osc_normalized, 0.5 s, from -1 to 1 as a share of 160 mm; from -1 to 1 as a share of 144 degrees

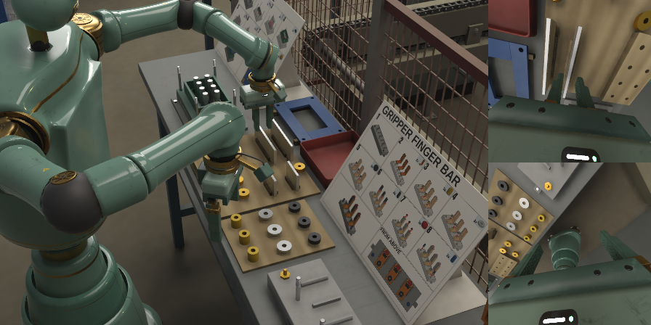R 472 -246 219, -1 -1 -100, -17 -98 1, 110. L 510 272 78, 1 -1 -100, -92 -40 -1, 24. Base. Camera 607 -1144 1041, -8 79 -61, 100 9 -2

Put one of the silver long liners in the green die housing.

[0.000, 0.000, 0.000, 0.000, 0.000, 0.000, -1.00, 0.033, -0.056, -0.133, 0.000, 0.000, 0.006, 0.56, 0.000, 0.000, 0.000]
